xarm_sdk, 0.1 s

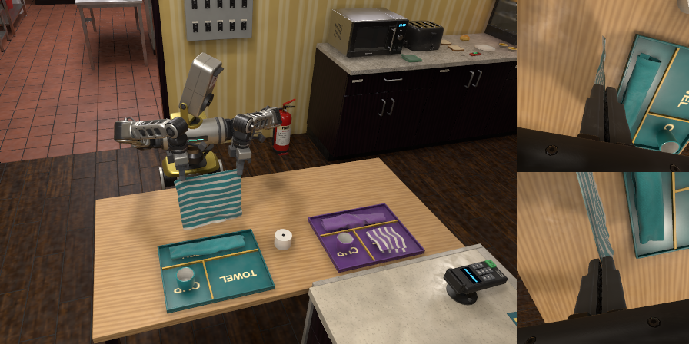R 487 -108 280, 0 3 -100, 100 0 0, 2. L 486 110 268, -1 -5 -100, 100 0 -1, 2. Base. Camera 1707 -229 1178, -77 26 -58, 29 95 4
right.set_servo_cartesian([487.0, -108.2, 280.5, 179.8, -1.9, 90.2])
right.set_gripper_position(14)
left.set_servo_cartesian([485.8, 109.9, 267.5, -179.6, 3.1, 90.0])
left.set_gripper_position(15)
base.move(0.0, 0.0, 0.0)

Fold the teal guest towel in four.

right.set_servo_cartesian([477.8, -108.8, 270.5, 179.7, -1.9, 90.2])
right.set_gripper_position(22)
left.set_servo_cartesian([477.3, 110.1, 257.5, -179.7, 3.0, 90.0])
left.set_gripper_position(23)
